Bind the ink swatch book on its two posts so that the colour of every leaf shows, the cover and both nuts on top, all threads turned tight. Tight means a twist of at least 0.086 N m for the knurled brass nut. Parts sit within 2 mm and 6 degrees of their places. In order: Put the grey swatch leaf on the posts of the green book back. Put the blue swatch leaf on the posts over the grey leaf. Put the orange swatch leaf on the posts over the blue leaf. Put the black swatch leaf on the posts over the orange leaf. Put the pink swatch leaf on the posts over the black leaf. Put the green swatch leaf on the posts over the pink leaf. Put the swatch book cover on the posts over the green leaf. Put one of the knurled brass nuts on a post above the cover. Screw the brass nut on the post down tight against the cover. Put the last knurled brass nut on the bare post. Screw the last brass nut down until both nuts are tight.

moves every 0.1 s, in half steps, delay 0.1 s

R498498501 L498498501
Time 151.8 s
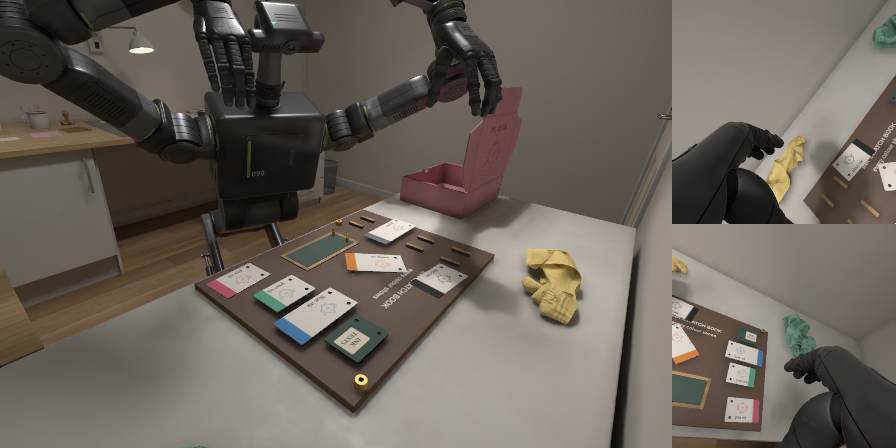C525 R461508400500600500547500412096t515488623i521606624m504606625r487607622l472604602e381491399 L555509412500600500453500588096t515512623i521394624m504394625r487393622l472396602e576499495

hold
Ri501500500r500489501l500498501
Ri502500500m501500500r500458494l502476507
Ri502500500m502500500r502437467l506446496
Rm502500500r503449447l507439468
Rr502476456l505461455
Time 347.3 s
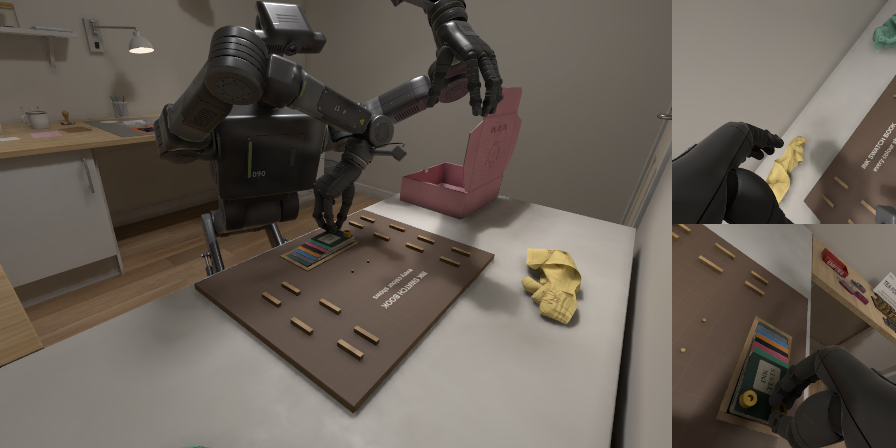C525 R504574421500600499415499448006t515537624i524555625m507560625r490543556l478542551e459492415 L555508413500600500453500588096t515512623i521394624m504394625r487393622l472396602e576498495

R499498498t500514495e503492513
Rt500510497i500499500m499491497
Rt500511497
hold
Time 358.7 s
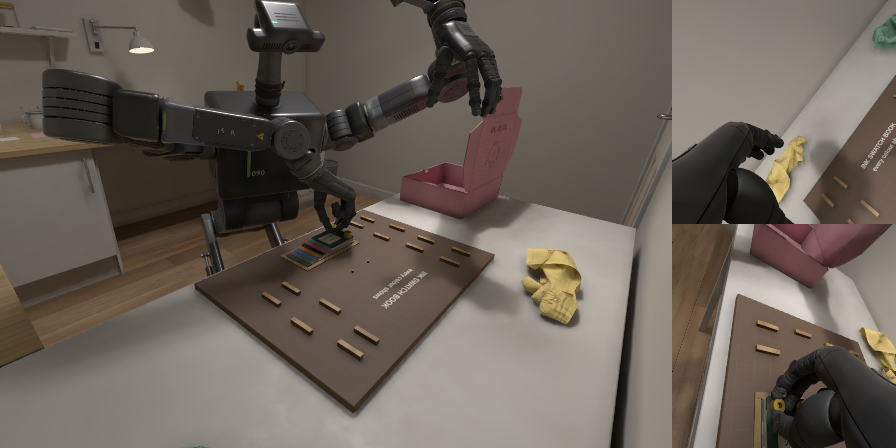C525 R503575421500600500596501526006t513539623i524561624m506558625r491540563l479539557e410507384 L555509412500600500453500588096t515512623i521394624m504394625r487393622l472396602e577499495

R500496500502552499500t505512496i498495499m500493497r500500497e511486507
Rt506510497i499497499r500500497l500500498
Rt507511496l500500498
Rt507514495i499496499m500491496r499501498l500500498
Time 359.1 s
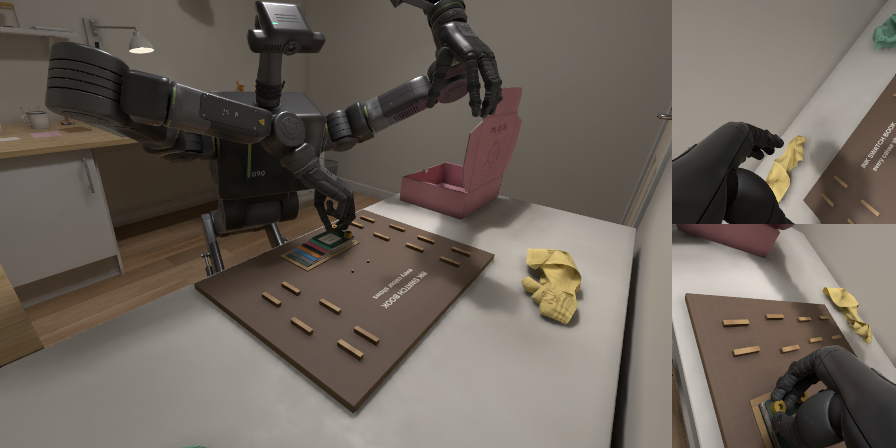C525 R503574421500600500600500498006t512538623i524560624m506559625r491540559l479540553e412506385 L555509412500600500453500588096t515512623i521394624m504394625r487393622l472396602e576499495

R498498501t507516494i498494498m500490495r499501498l500501498
Rt506515495i498494498m500491496l500501499
Rt503507498i499498499m500496498r501500500
R498498501500496500500t500499500i500501500m499500500r501499501l500499501
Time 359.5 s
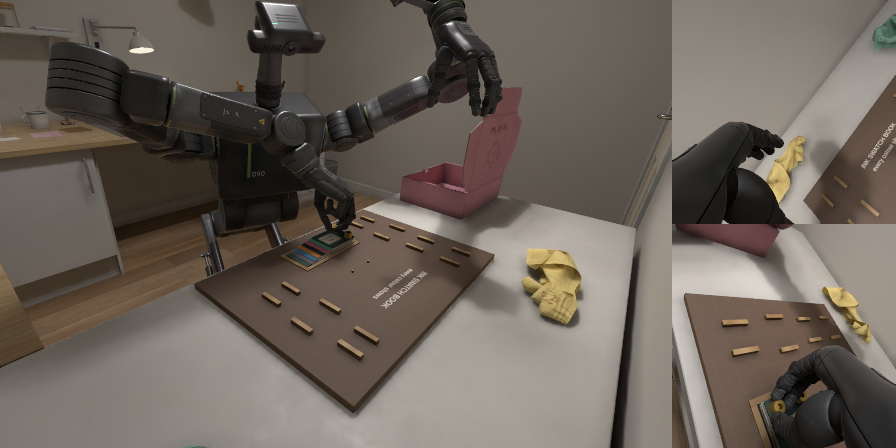C525 R503574421500600500600500498006t512538623i524560624m506559625r490541557l479541552e412505385 L555509412500600500453500588096t515512623i521394624m504394625r487393622l472396602e576499495

R498498501500482500500m499501500
R502498499500462500500t500499500i500502500m500502500
R502498499500444500500t501499500i500502500m500502500
R500498500499434498500m500502500e498582473
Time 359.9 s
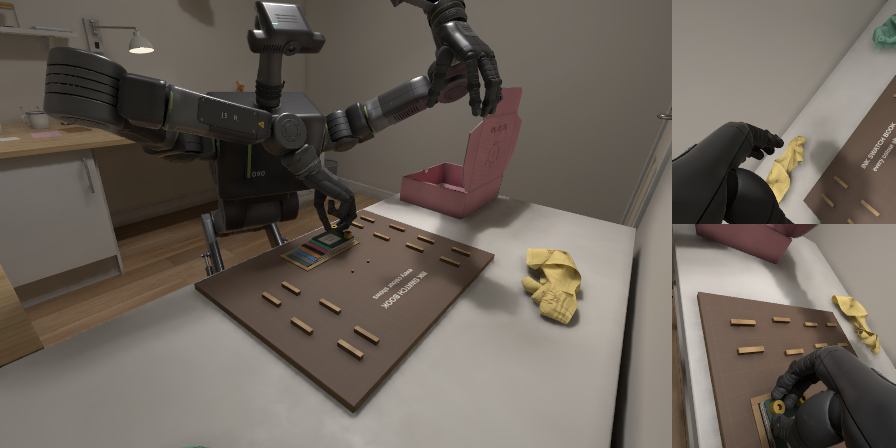C525 R504574421499600500599501517011t512535624i524562624m506561625r491540558l479540552e411510383 L555509412500600500453500588096t515512623i521394624m504394625r487393622l472396602e576499495

R499498498499426498500t500500499e508610469
R497500500500418500500i500499500
R498498501500412500500i500497500
R498496501500420500500t501497501i500498500m500501500r500500502l501500502
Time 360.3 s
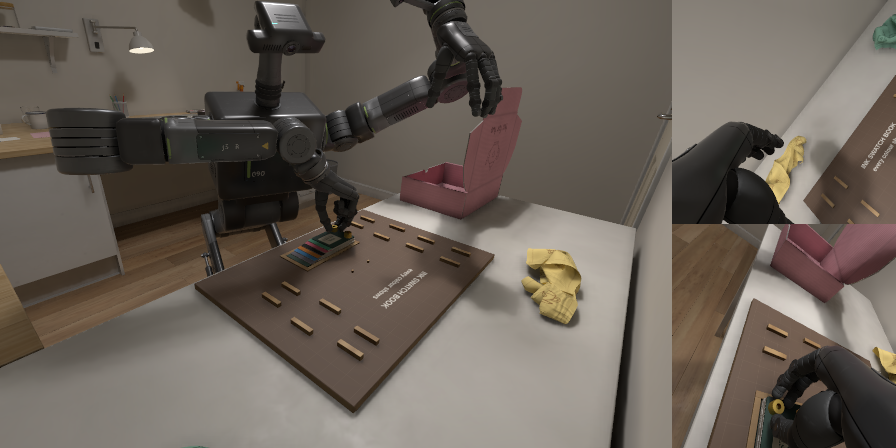C525 R504575421500600500575500566012t512535623i524563625m506562625r491540558l479540552e415529378 L555509412500600500453500588096t515512623i521394624m504394625r487393622l472396602e577499495

R498498501500436500500i500499500r499500503
R498498501499464498500
Rl500500502
Rt501499500i500501500r500500502
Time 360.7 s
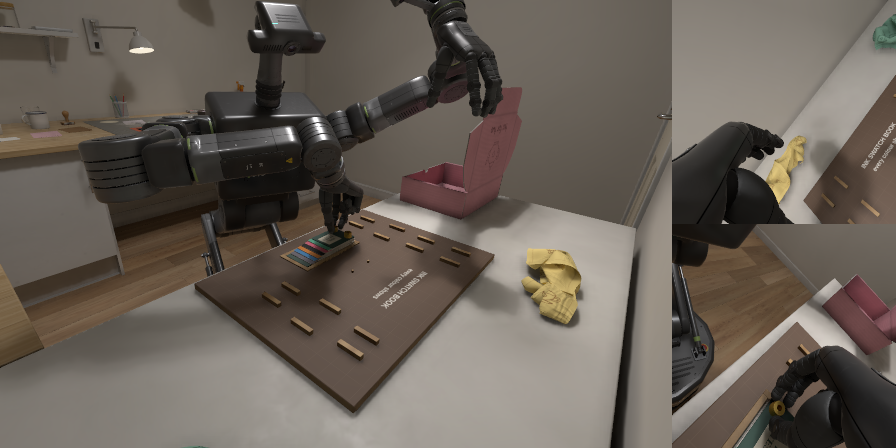C525 R504574421500600500545500589015t513532624i524561625m506563625r490539561l479540554e421533379 L555509412500600500453500588096t515512623i521394624m504394625r487393622l472396602e576499495

Rt501498500m501501500r500501504l500500504
Rt501502501i500499501m501497500r500501505l500500504
R497498503500502500500t501503501i500497501m500495500
R496498501t501504500m500495500
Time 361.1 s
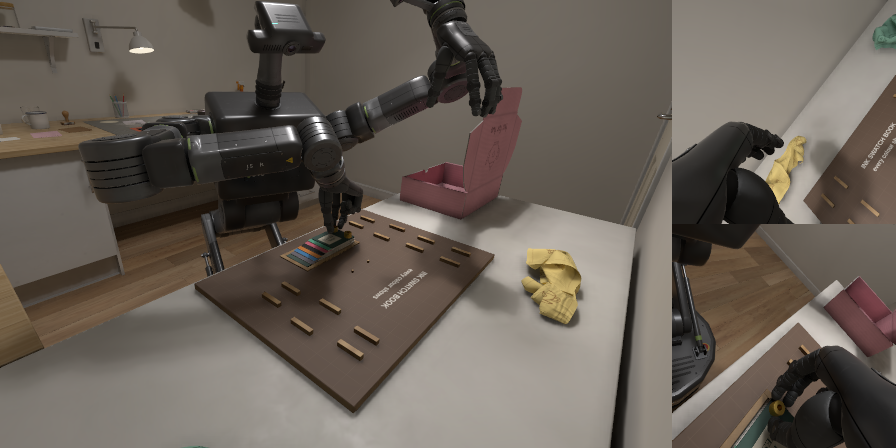C525 R504574421500600500545500589015t514532624i524562625m507562625r490540565l479539559e421533379 L555509412500600500453500588096t515512623i521394624m504394625r487393622l472396602e576499495

R496498501500504500500t501506500i500494500m500499500
R497498500500510500500t500506500i500494500m500501500
R497500500500534500500t500500499e475482498
R496500501500558500500t501507497i499496498m500494498r500500499l500500499
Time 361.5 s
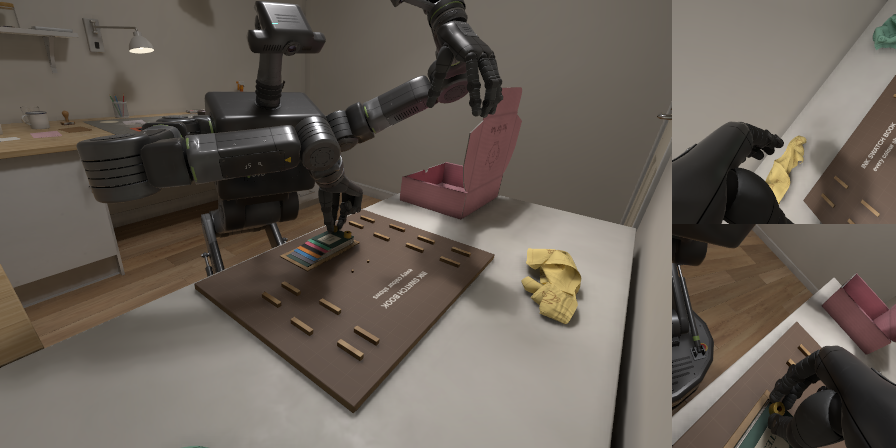C525 R504574421500600500551500586009t515535625i525558626m506561626r490540566l479539559e419532378 L555509412500600500453500588096t515512623i521394624m504394625r487393622l472396602e577499495

R496498501500572500500t502512495i498494497m500492497r500500497l500500497
R496498501500574500500t502511497i498496498m500494498l501500497
R498498501500576500500t503512496i498495498m499493497r500500497e468440509
R498498501500578497500t505514495m499491496r500500497l501501498
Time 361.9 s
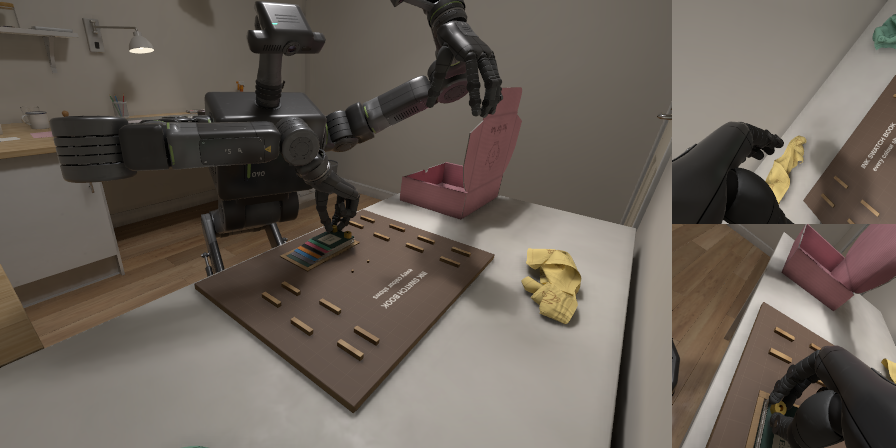C525 R503575421499600500587501549007t513536624i524556625m507561626r490540563l479539557e411521379 L555509413500600500453500588096t515512623i521394624m504394625r487393622l472396602e576499495

R500498500499578498500t505515495i499495498m499490496l501500498
R499500498500572500500t504516495i499495498m499488495r500500497l500500498
R500498497500544500500t504517494m499486494r500500497l500500498
Rt505518493i498495498l500500498
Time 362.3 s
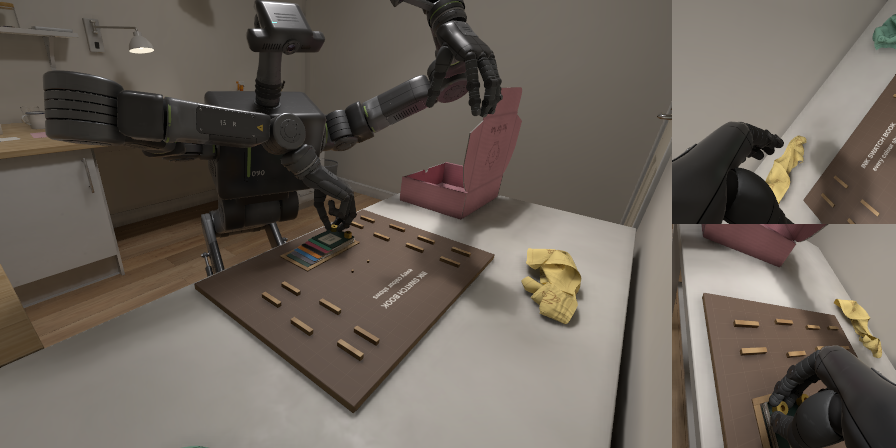C525 R503574422500600500600500500005t513538624i524554624m506561626r490540560l479540554e411512382 L555509413500600500453500588096t515512623i521394624m504394625r487393622l472396602e576499495

Rt506518493m500486494r500501497l500501498
Rl500501498
R498498501500500500500
Rt507518493r499501499l500501499
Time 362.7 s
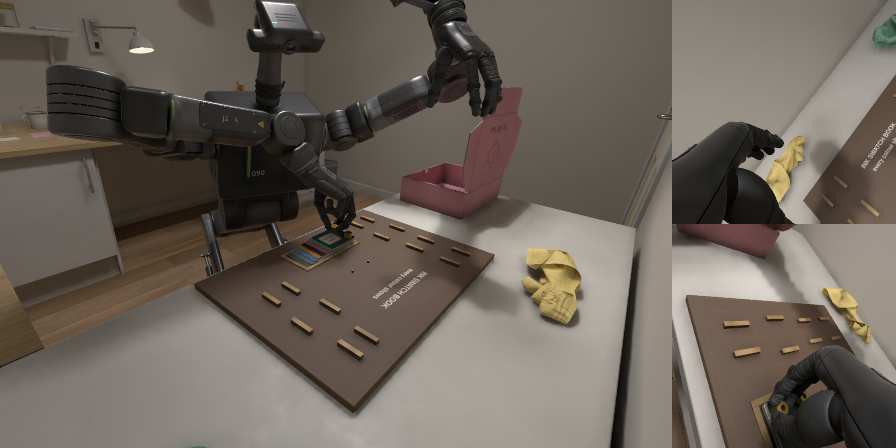C525 R503574422501600500600499498004t513538623i523554624m506561626r490541557l479541552e411512382 L555509412500600500453500588096t515512623i521394624m504394625r487393622l472396602e576499495

hold
hold
R498498501500500500500m499485493r500502499
hold
hold
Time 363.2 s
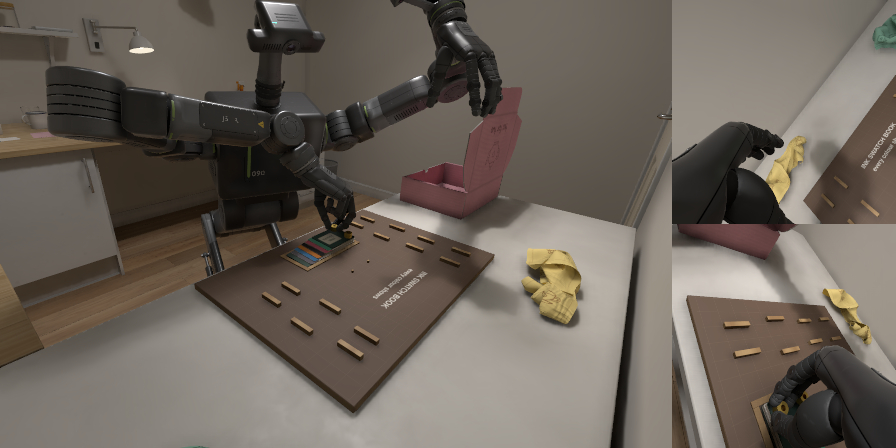C525 R503574422501600500600499498004t513538623i523553624m505561626r490543556l478542551e411512382 L555509412500600500453500588096t515512623i521394624m504394625r487393622l472396602e576499495

hold
R499500498500500500500t506516494i499497499m500486494
R500502494498494501500t503507498i500499500m501494498
R502500493498476501500t499500500i500501500m501500500
R502500493500456500500t499499500m500502500
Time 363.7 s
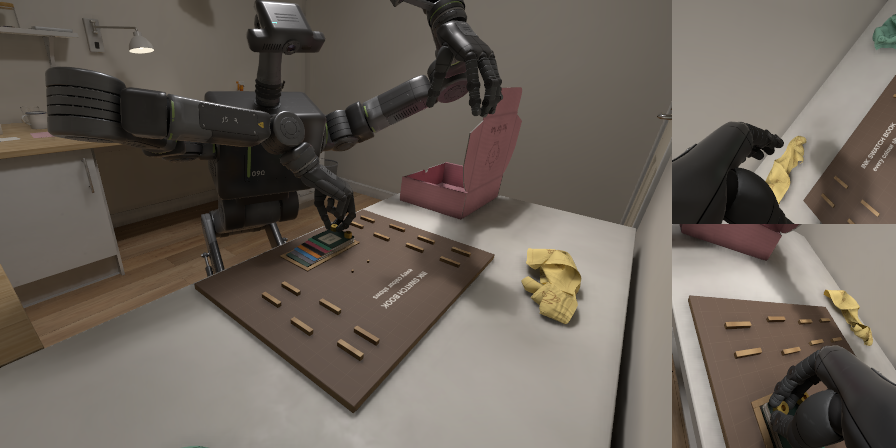C525 R503574422500600500600500503005t514537624i524554625m505561626r490543556l478542551e411513382 L555509413500600500453500588096t515512623i521394624m504394625r487393622l472396602e576499495

R500502494500440500500t500499500i499501500m499502500
R500500494500430500500t500499499i499502500m499503500e503574482
R502498496500422500500t499497499i500503499m500505500e521600482
R499500496500414500500i500503499
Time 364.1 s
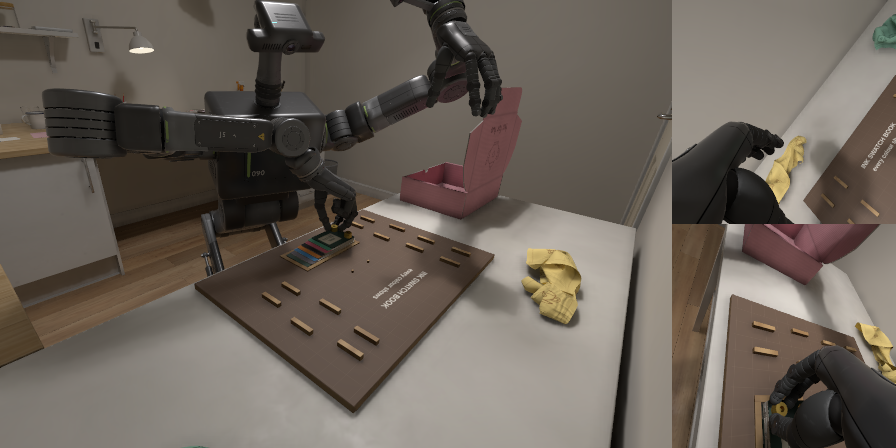C525 R503574421499600500589500546010t515535624i523557625m504563626r490543556l478542551e412527378 L555509413500600500453500588096t515512623i521394624m504394625r487393622l472396602e576499495

R500500497502414499500i500502499m500504500
R500498500502424499500m500503501
R500498503500448500500i499499500m500500501
R498496504500476500500m500498500
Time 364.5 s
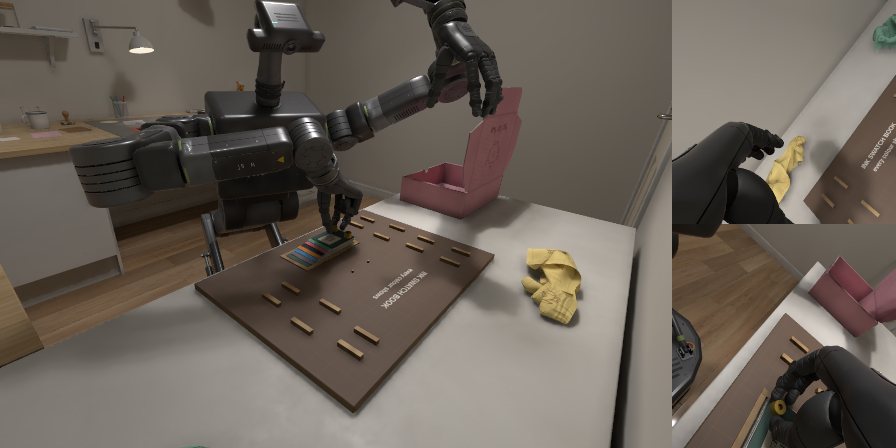C525 R504575421500600500550500586017t513533623i524560624m505568626r490543556l478542551e421536379 L555509412500600500453500588096t515512623i521394624m504394625r487393622l472396602e576499495

R497496503500494500500m500497500
Ri500498500
hold
Rt502502501i501498501m502494499r500497510l501497509
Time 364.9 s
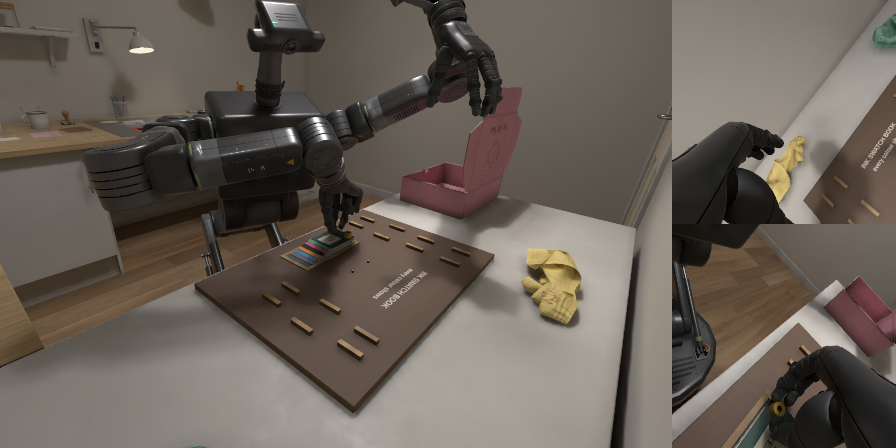C525 R504574421500600500545500589015t513532623i523559625m505565626r490543556l478542551e422536379 L555509413500600500453500588096t515512623i521394624m504394625r487393622l472396602e577499495

R496498498499502498500i500503501m502493499
Rm501494499
R496498501500502500500t501503501i500503500
R496500501500518500500t500504500m500499499
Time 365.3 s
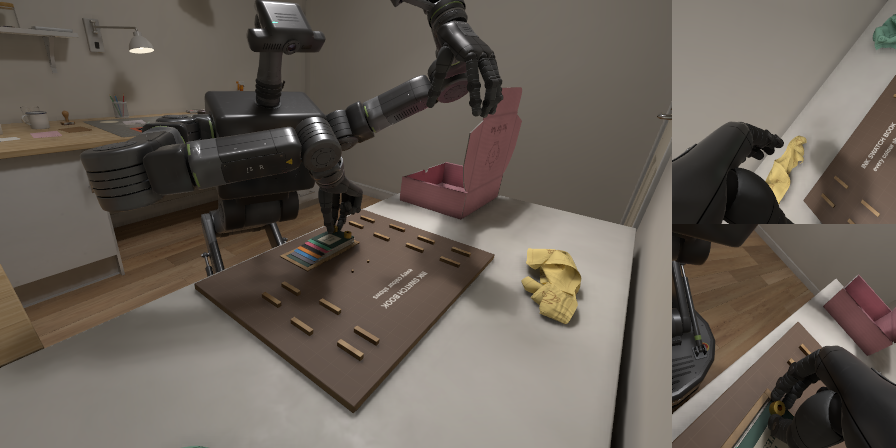C525 R503574421500600500546500589012t515534624i523562626m506560626r490540566l479539560e421536379 L555509413500600500453500588096t515512623i521394624m504394625r487393622l472396602e577499495

R496500501500546500500t500505500e465484496
R496498501500566500500t501504498i500497499m500497499l500500499
R495498504502572499500t502510496i499494498m500493497r500500498l500501498
R497498505500576497500t503517493i498490497m499489495r500500497l501500497e463456503
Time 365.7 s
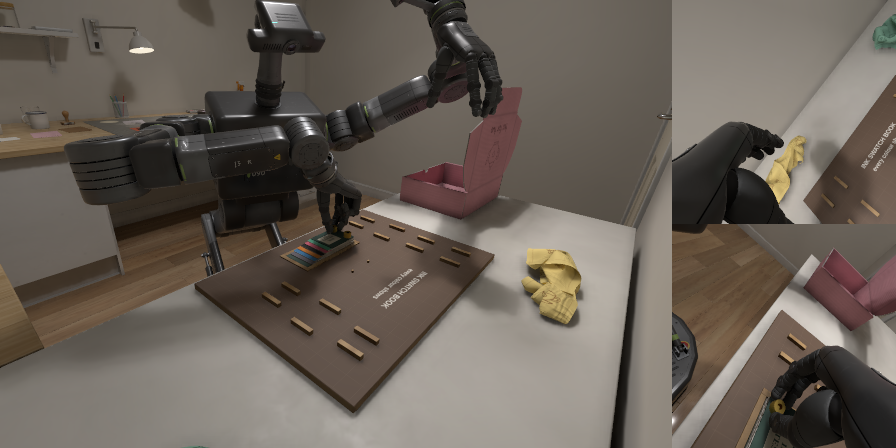C525 R503575421499600500574501567009t514537624i524562625m506560625r490540566l479539559e413531378 L555509412500600500453500588096t515512623i521394624m504394625r487393622l472396602e576499495

R498498504500576500500t504519493m499489495l501500497
R498498504500576500500r500500497l501501497
R498498504500578500500i498491497m500492497r500500497l501500497
R498496504500560500500t508517494l500500498
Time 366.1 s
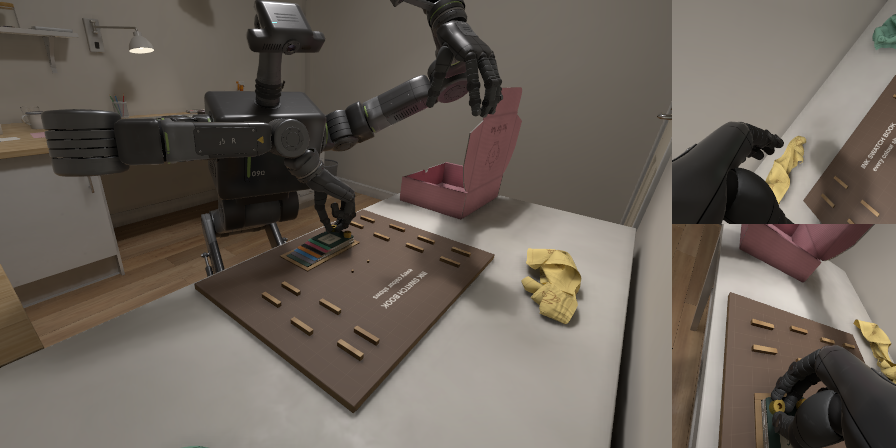C525 R503575421500600500598500518005t510539623i524560625m506557624r490540562l479540556e410521379 L555509412500600500453500588096t515512623i521394624m504394625r487393622l472396602e577499495

R498496501500530500500r500500497l500500498
Rt510517493l500500498
hold
R498498501t511517493r500501498l500501498
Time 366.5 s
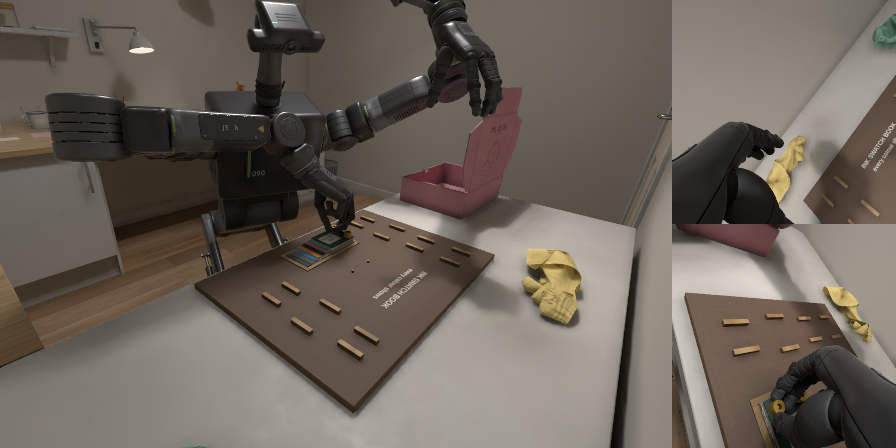C525 R503575421500600500600500498005t510539623i524560625m506558625r490540559l479539553e412520380 L555509412500600500453500588096t515512623i521394624m504394625r487393622l472396602e576499495

Rt506509498i499496499m500495498r500500499l500501500
Rt499500500i500499500m500499500r500500501l500500501
Rt499499500i500501500m500501500
Rt500499500i500502500m500502500
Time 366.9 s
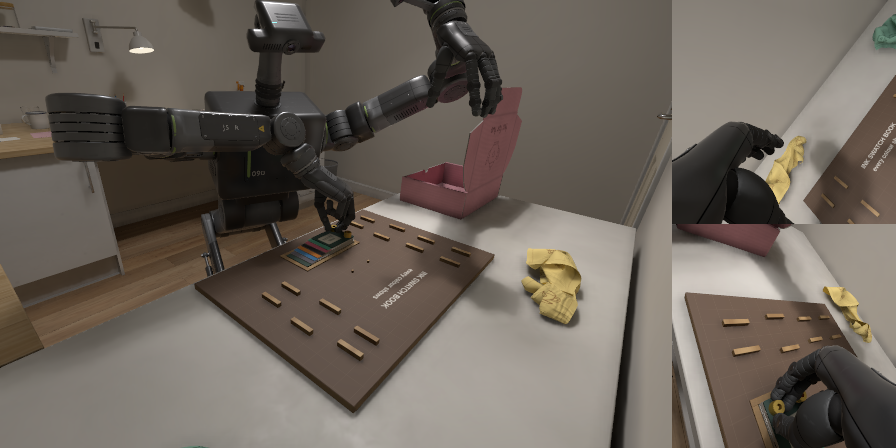C525 R503575421500600500600500498008t509536624i524561625m506559625r490540559l479540553e412520380 L555509412500600500453500588096t515512623i521394624m504394625r487393622l472396602e576499495

Rt501499500i500502500m500503500
Rt501498500i500503500m500503500
Rt503493500i500505500m500505500r500500502l500500502
Rt504493501l500500503
Ri500502500l500500503
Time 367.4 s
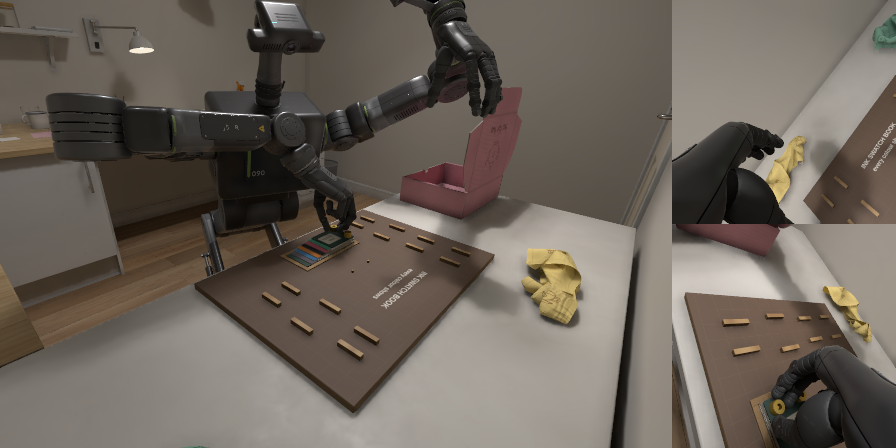C525 R503575421500600500600500497017t511532624i524565625m506563625r490540560l478539554e412520380 L555509412500600500453500588096t515512623i521394624m504394625r487393622l472396602e576499495

Rt502498500i500499500r500500502l500500503
R498496501t502499500
R498494501r500500502
R497486500r500500502l501500502
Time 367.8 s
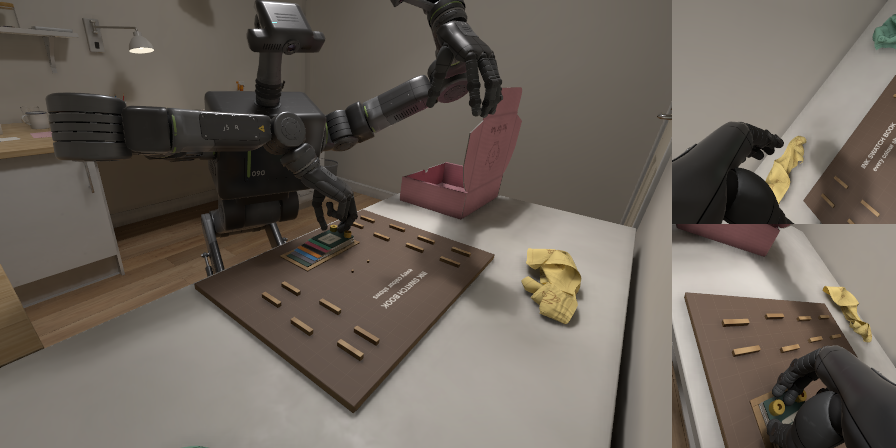C525 R503574421500600500600500498021t514529624i524565625m506565625r490540563l478539558e412519380 L555509412500600500453500588096t515512623i521394624m504394625r487393622l472396602e576499495

R497476500r500500502
R508468494500516500500r500500502e509474508
R523468481500538500500r500500502e526464512
R532478473499552498500
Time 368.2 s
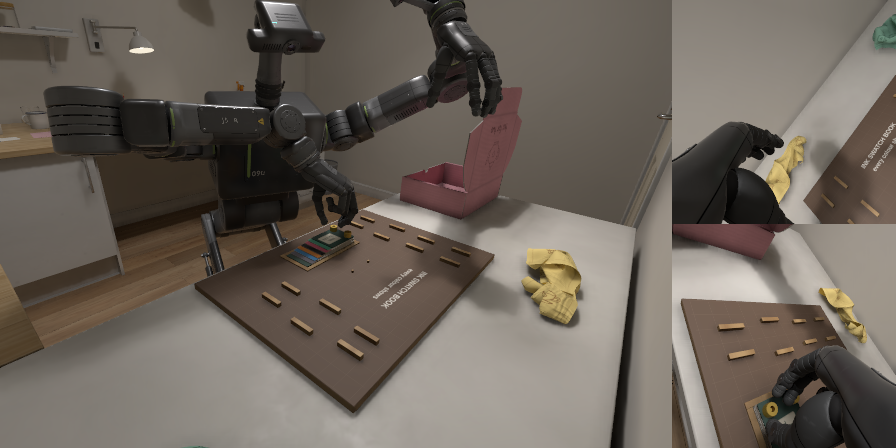C525 R504570420500600500599500489022t515528624i524565625m506565625r490540565l479539559e414514381 L555509412500600500453500588096t515512623i521394624m504394625r487393622l472396602e576499495

R532498473499554498500
R524512479500542500500
R514518488500524500500
R505514496499510498500
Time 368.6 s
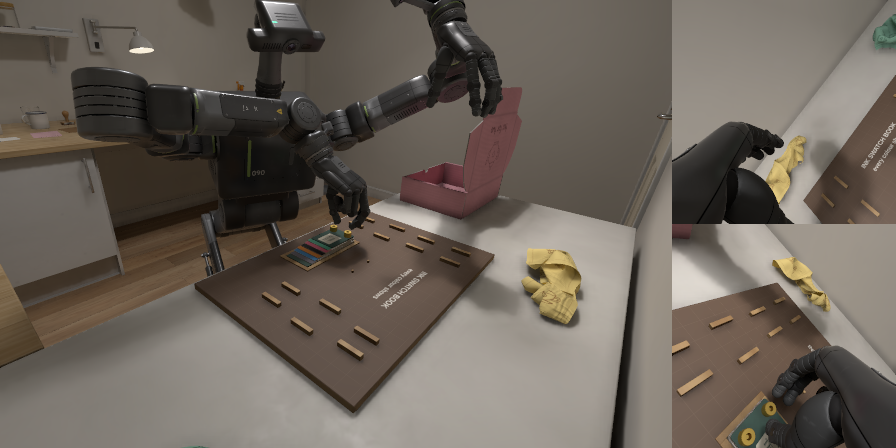C525 R511570415500600500590500457022t515528624i524565625m506565625r490540566l479539560e422513383 L556509412500600500453500588096t515512623i521394624m504394625r487393622l472396602e577499495

R499506498
R496500501500500500500
hold
R498498501
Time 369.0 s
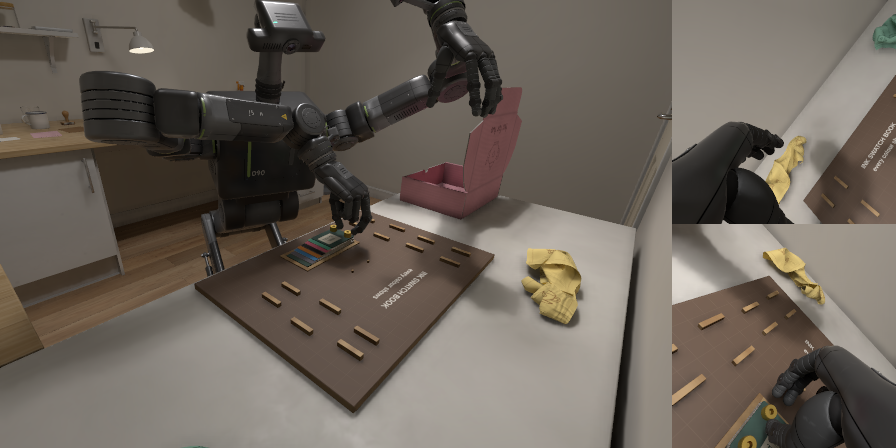C525 R511572415500600500589500455022t515528624i524565625m506565625r490540566l479539560e422513383 L555509412500600500453500588096t515512623i521394624m504394625r487393622l472396602e576499495

R498500501
R498504504
R497506505
R498506504
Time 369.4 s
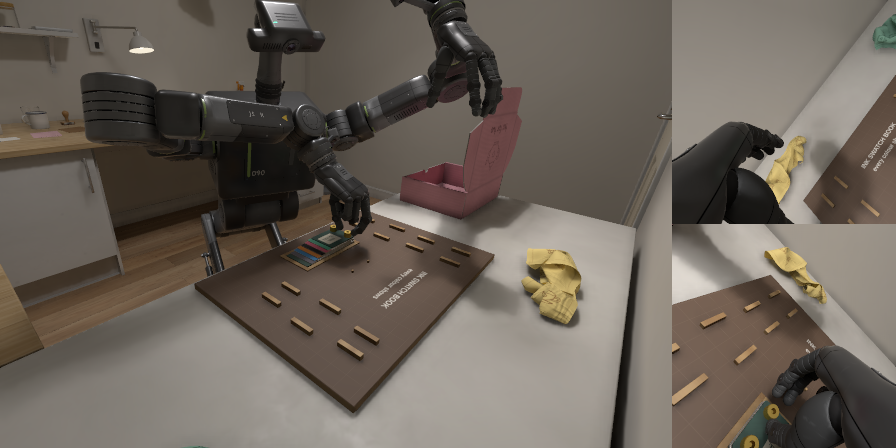C525 R511573415500600500589500455022t515528624i524565625m506565625r490540566l479539560e423514383 L555509412500600500453500588096t515512623i521394624m504394625r487393622l472396602e577499495

R497506503
R498506501
R497504500
R497502500
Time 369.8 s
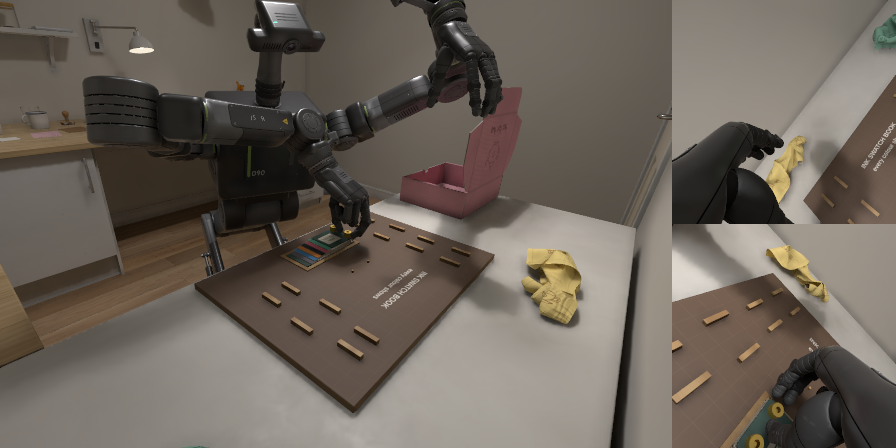C525 R511574415500600500589500455022t515528624i524565625m506565625r490540566l479539560e423515383 L555509412500600500453500588096t515512623i521394624m504394625r487393622l472396602e577499495

hold
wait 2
R497498503t500505500i500496500m500495500
R497498503500502500500
Ri500495500m500495500
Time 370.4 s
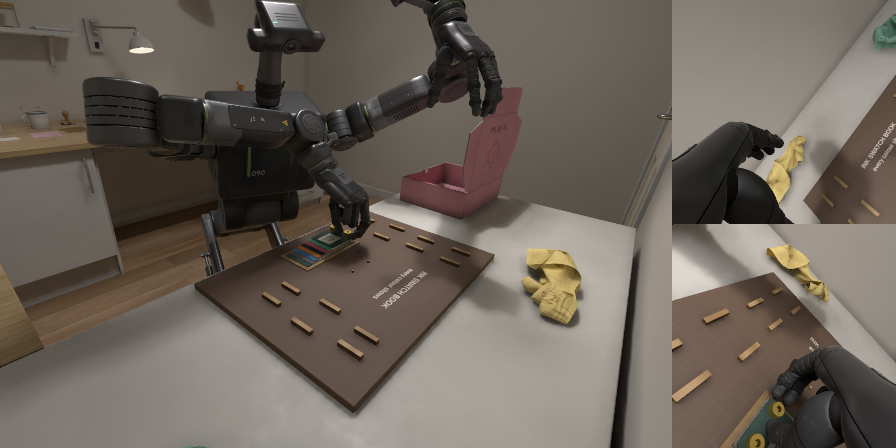C525 R511575415500600500589500455017t515531624i524563625m506562625r490540566l479539560e423515383 L555509412500600500453500588096t515512623i521394624m504394625r487393622l472396602e577499495

R498496501t500504500i500495500m500495500
R498496501500502500500t500504500i500495500m500495500
R498498501500508500500t500502500i500495500m500499500e505490503
R497498503500530500500t500504499i499498500m500497499
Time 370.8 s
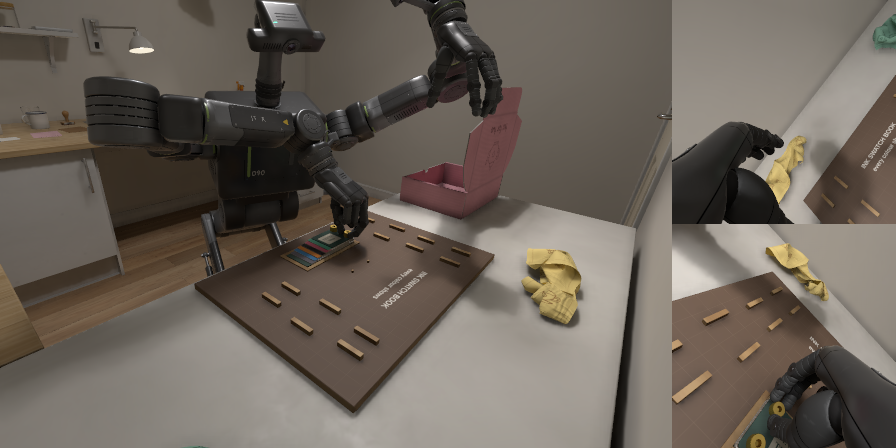C525 R511574415500600500588500453010t515534625i524558626m506558626r490540566l479539560e424514383 L555509412500600500453500588096t515512623i521394624m504394625r487393622l472396602e577499495

R497498503500556500500t501512496i498496498m499494497r500500498l500500498
R500498503500570500500t502518493i498493496m499490495r500500497
R500498503500576500500t503519493i498491496m499488494l501500497e571482531
R498498501500576500500t504516494i499493497m500489495r500500497
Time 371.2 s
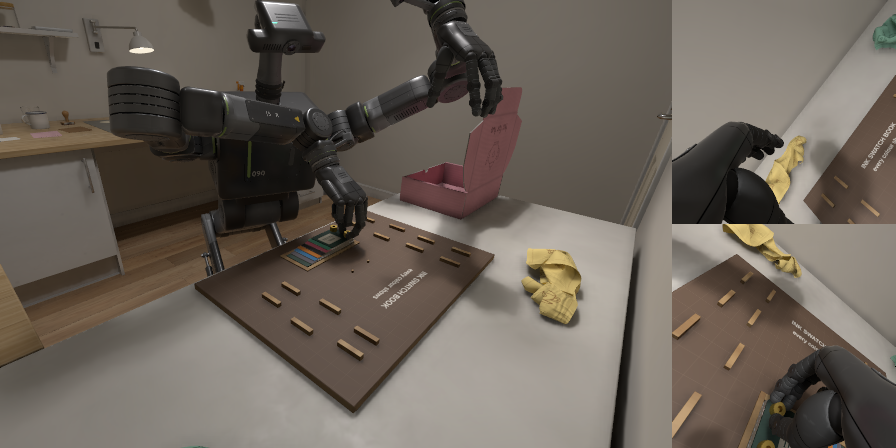C525 R511575416500600501562501422007t514536624i524557625m506559626r490540564l479539558e436510388 L555509413500600500453500588096t515512623i521394624m504394625r487393622l472396602e576499495

R498498501500578500500t505517494i498493498m500489495r500500497l501500498
R500498500500578500500t506514495i499494498l500500498e566494538
R498498501498572501500t507512496i499496499m499490495r500500497l500500498
R497498500498546501500t509515495i499496498m499488494l500500498
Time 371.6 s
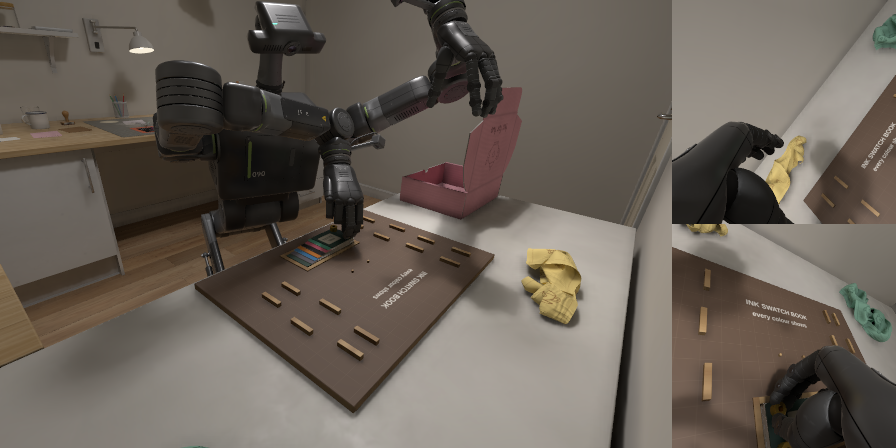C525 R512575416500600500511500401005t510537623i524555624m507559626r491540561l479540555e449508395 L555509412500600500453500588096t515512623i521394624m504394625r487393622l472396602e576499495

R497498500500518500500t510517494m499486493r499500497l500501498
R496498501t511518493i498496498r499501498l500501498
R496498501m498485493l500501498
Rr500501499
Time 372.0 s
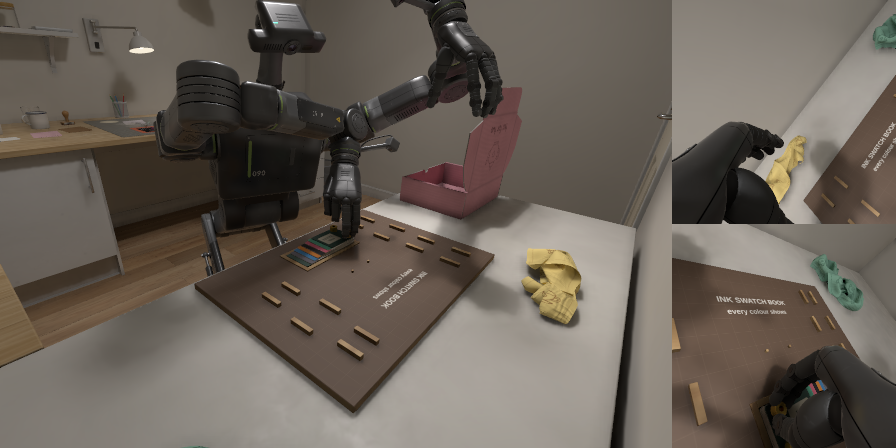C525 R512575416500600500497500400006t510537623i524555624m507560626r490540558l479541553e450509396 L555509412500600500453500588096t515512623i521394624m504394625r487393622l472396602e576499495

Rt509514496i499497499m499488495
Rt503504499i500499500m501496499
Rt495499500i500501500m502500500r500499501l500500501
Rt494498500i500502500m501501500
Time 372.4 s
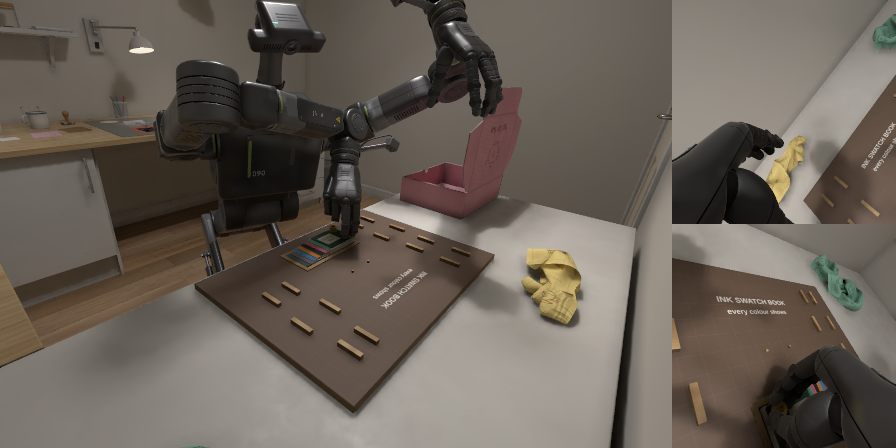C525 R512574415500600500497500400006t515537624i524555624m507561626r490541557l479541552e450509396 L555509412500600500453500588096t515512623i521394624m504394625r487393622l472396602e576499495

Rt496498500i500502500m501502500
Rt498498500i500503500m500502500
Rt500494500i500506500m500506499r500500501l500499501
Rt502489500i500514500m499511498r500500502l500500503
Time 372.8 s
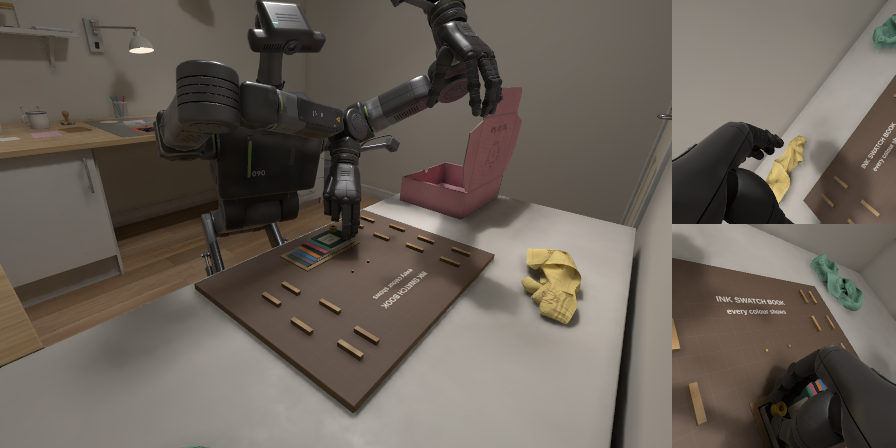C525 R512575416500600500497500400012t510534624i524558624m507563626r490540558l478541553e450509396 L555509412500600500453500588096t515512623i521394624m504394625r487393622l472396602e576499495

Rt503484500i500520500m499516498r500501505l500500503
Rt503488501i500514501m499510500l500500503
Rm500504501r500500504
Rt502497500i500500501l500500502
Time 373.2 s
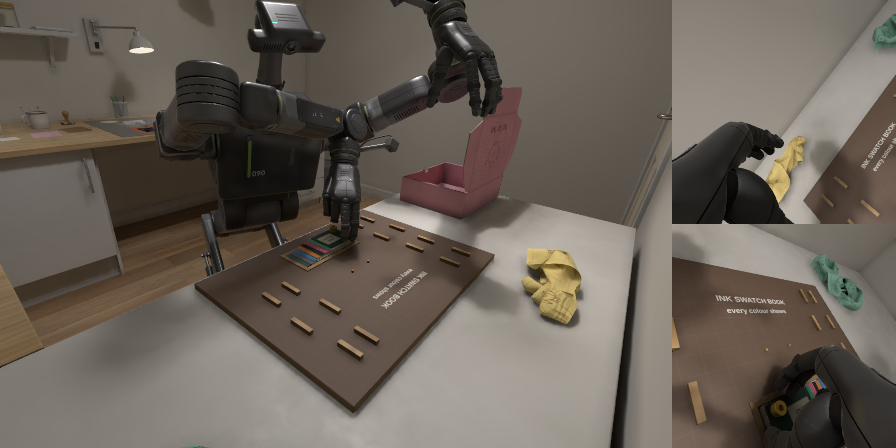C525 R511575416500600500497500400044t513518624i524577625m506578625r490541563l478540556e450509396 L555509412500600500453500588096t515512623i521394624m504394625r487393622l472396602e576499495

Rm500499500r500500502
Rr500500502l501499503
hold
R498494501l501499501
